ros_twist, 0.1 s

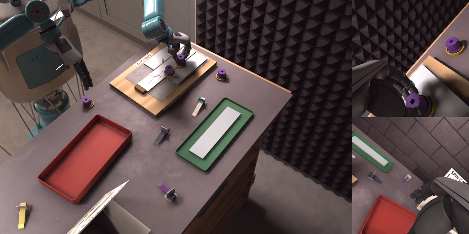R 509 -28 250, 0 0 -100, 100 0 0, 96, tips 15 -12 123, 21 106 124, 4 106 125. L 541 385 71, 0 0 -100, 0 -100 0, 21, tips 15 -29 124, 23 -64 125, 6 -64 124. Base. Camera 1371 -375 1130, -47 40 -79, 69 73 -3

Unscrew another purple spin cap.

right_twist: {linear: {x: 0.000, y: 0.000, z: 0.000}, angular: {x: 0.00, y: 0.00, z: 0.00}}
right_gripper: {position: 0.096}
right_thumb: {thumb_x: 0.000, thumb_y: 0.000, thumb_z: 0.000}
right_index: {index_x: 0.000, index_y: 0.000, index_z: 0.000}
right_middle: {middle_x: 0.000, middle_y: 0.000, middle_z: 0.000}
left_twist: {linear: {x: 0.000, y: 0.000, z: 0.000}, angular: {x: 0.00, y: -0.02, z: 1.96}}
left_gripper: {position: 0.006}
left_thumb: {thumb_x: 0.000, thumb_y: 0.000, thumb_z: 0.000}
left_index: {index_x: 0.000, index_y: 0.000, index_z: 0.000}
left_middle: {middle_x: 0.000, middle_y: 0.000, middle_z: 0.000}
cmd_vel: {linear: {x: 0.000, y: 0.000}, angular: {z: 0.00}}
